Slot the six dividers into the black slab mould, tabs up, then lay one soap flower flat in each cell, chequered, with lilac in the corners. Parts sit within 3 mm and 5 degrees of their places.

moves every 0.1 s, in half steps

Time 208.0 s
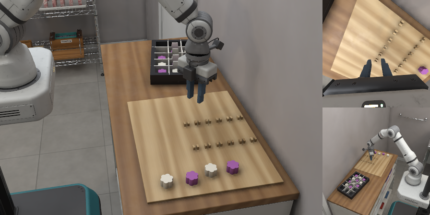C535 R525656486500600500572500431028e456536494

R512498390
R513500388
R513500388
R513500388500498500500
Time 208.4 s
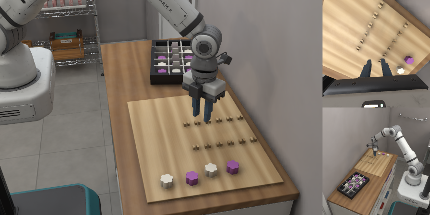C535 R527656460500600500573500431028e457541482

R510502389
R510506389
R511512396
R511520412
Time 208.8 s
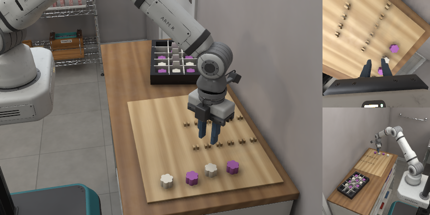C535 R529657437500600500573500432028e459548470

R509524436
R504522465
R501514487
hold
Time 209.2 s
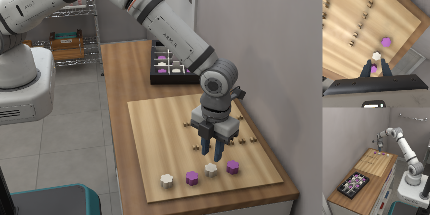C535 R530662428500600500573500432028e460554465

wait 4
R500500500
hold
hold
R500504500500500500518
R500512500
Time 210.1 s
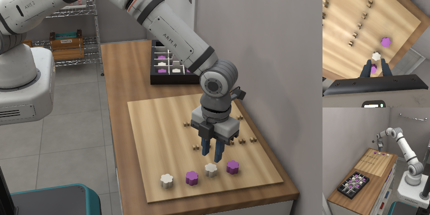C535 R530662428500600500573500432030e460554465

R502526501
R502536501
R500538500
R501532498
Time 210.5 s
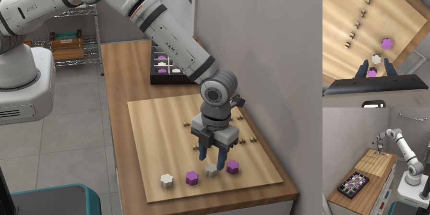C535 R531669428500600500573500432046e462558464

R500522500
R500514500
hold
hold
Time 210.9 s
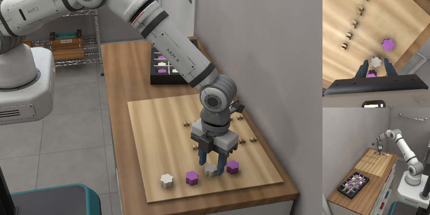C535 R531672428500600500573500432046e463560464

hold
R500500500500500500481
hold
hold
hold
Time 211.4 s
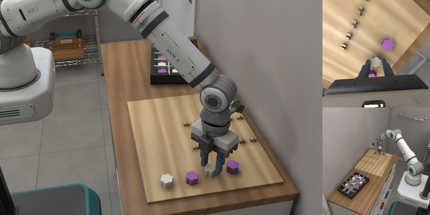C535 R531672428500600500573500432032e463560464

hold
hold
R499498502
R499494502
R500482500
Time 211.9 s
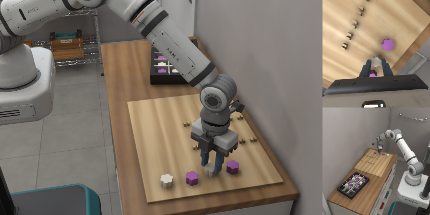C535 R531671428500600500573500432031e463560464

R498464499
R497442510
R493422528
R491424557502500501500
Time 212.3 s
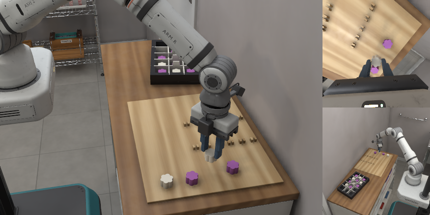C535 R530659432500600500573500432031e460553466

R482446584
R479472606502502504500
R477490613
R479498614
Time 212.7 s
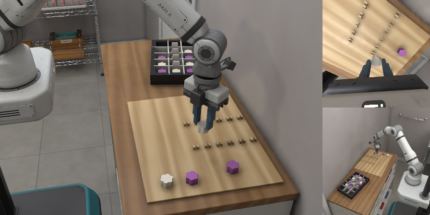C535 R526654454499600501573502431031e456541477

R477500613503500502500
R477498613
R477500613503502502500
R477500613
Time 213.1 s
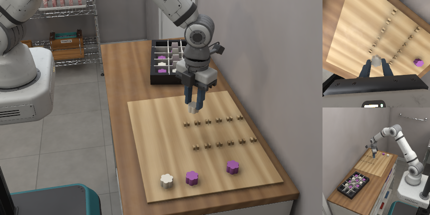C535 R522653474498600502572503431031e454535489

R477500613502502504500
R479500614
R479500614
R477500613503500502500
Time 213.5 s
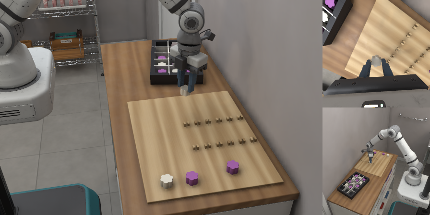C535 R517654501496600503572505430031e452532501

R477498613
R477498613503502502500
R478500616
R476500615
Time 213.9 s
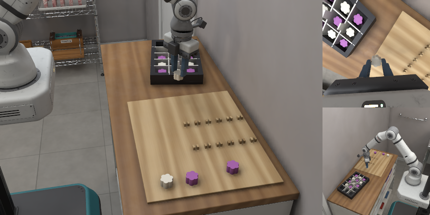C535 R514654522495600505571507430031e450530512

R477500613503500502500
R477498613
R479500614503502502500
R477500613
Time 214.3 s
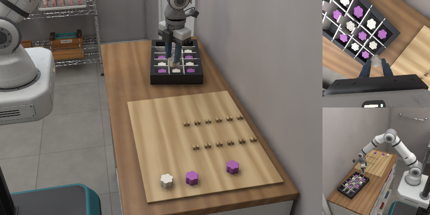C535 R509654549494600506570509429031e448531524

R477500613502500504500
R477498613
R479500614503502502500
R477500613
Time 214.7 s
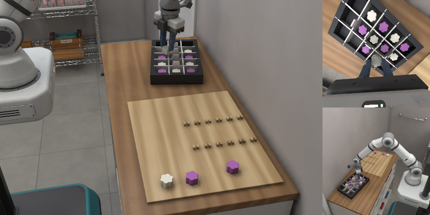C535 R504654573492599507569511429031e446533535

R478504612
R479508606502500501500
R482514593
R487514568
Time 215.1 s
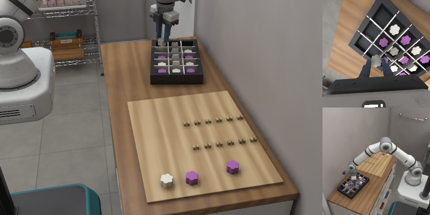C535 R501655592492599508569511429031e445538547

R493514537502500501500
R497510514
hold
R500500500
hold
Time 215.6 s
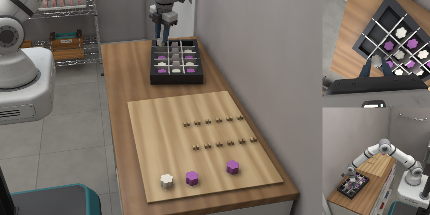C535 R500658597492599508569512429031e446541550

hold
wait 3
R498512499
R498526499
R498538499
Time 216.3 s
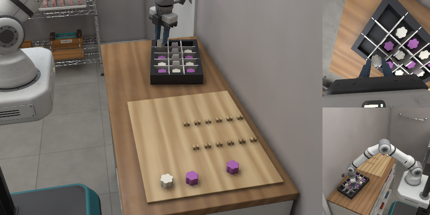C535 R500659596492599508569512429031e446542550

R500540500
R498536499
R501524498
R504512493
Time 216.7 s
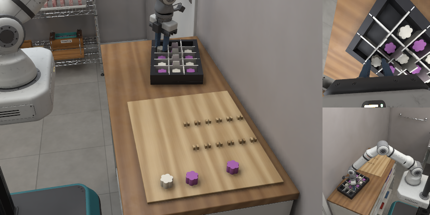C535 R500667596491599508569512429031e449546552

R509504492
R507504492493500492500
R502508497486500485500
R500510500485500487500
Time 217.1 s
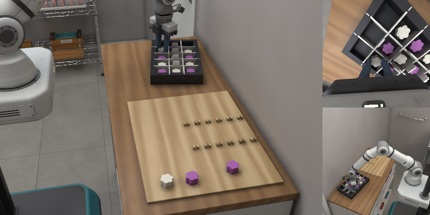C535 R501668595497600504570505429031e448546553

R499510502492500493500
R499506502498500496500
hold
hold
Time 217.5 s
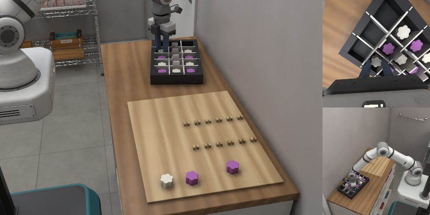C535 R500670596500600500570500429031e447546555

hold
R500500500500500500510
R500500500500500500503
hold
R500498500
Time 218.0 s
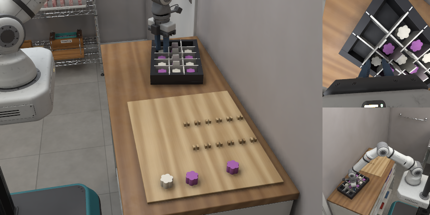C535 R500670596500600500570500429033e447546555

R500496500
hold
hold
R500496500500500500494
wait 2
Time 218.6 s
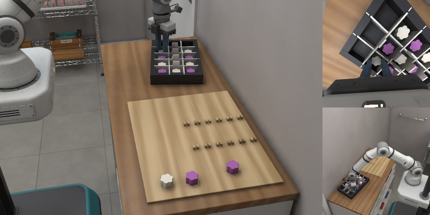C535 R501669596500600500570500428027e447546555

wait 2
R498496499
R500488500
R500478500500502500500
R502462488500504500500
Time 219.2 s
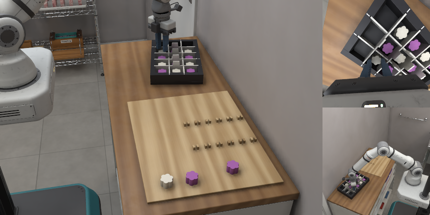C535 R501667596500600500570500428027e446545554

R507444467500506500500
R518442439500508500500
R524460413500510500500
R530482395500514500500
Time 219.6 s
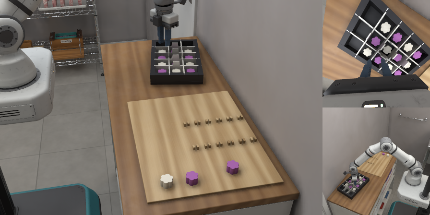C535 R504657584500600500565500424027e445537546

R531494389499514502500
R531498389499514502500
R531500389500514500500
R532500387498514499500
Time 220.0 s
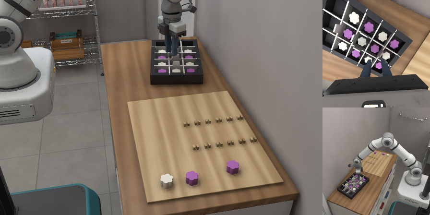C535 R510656561500600500557500418027e448534533

R532498387498514499500
R533500390500514500500
R533500390500516500500
R531500389498516499500
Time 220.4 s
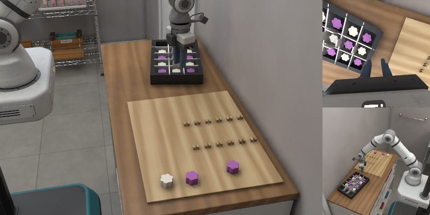C535 R516656538500600501548501412027e451533522

R531500389498514499500
R531500389500514500500
R532498387500514500500
R532498387498514499500
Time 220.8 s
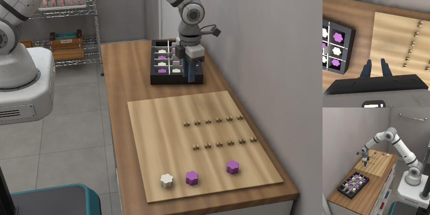C535 R523656514500600501539501408027e454534510

R531498389498514499500
R531500389499514502500
R533500390499514502500
R533500390498514499500
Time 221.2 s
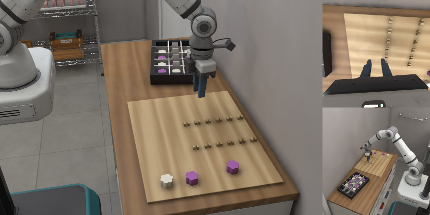C535 R529656491499600500529500404027e458538498

R531500389498516499500
R531498389498516499500
R531500389500514500500
R531500389500514500500
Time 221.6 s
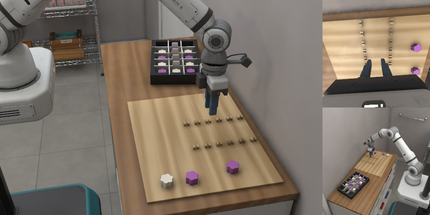C535 R535656468499600500519500402027e461544486

R531500389498514499500
R533502390498514499500
R533506390500514500500
R529512397500512500500
